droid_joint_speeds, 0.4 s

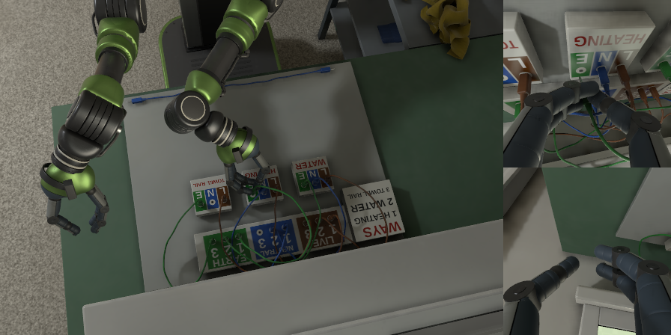R joints 9 23 96 141 69 79, 723 -382 169, 61 -8 -79, -15 96 -22, 17, tips 0 -18 145, 12 17 147, -12 17 147. L joints -38 36 59 117 99 129, 686 -32 83, 59 19 -79, -1 97 23, 0, tips 0 9 145, 12 4 141, -12 -10 146. Torso joints 547. Base. Camera 899 -114 992, -27 9 -96, 20 98 4

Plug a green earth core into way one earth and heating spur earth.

[0.00, 0.00, 0.00, 0.00, 0.00, 0.00, 0.86, 0.000, 0.000, 0.000, 0.000, 0.000, 0.000, 0.000, 0.000, 0.000, 0.00, 0.02, -0.08, -0.02, 0.00, -0.01, 1.00, 0.000, 0.000, 0.000, 0.000, 0.000, 0.000, 0.000, 0.000, 0.000, 0.000, 0.000, 0.000, 0.000]
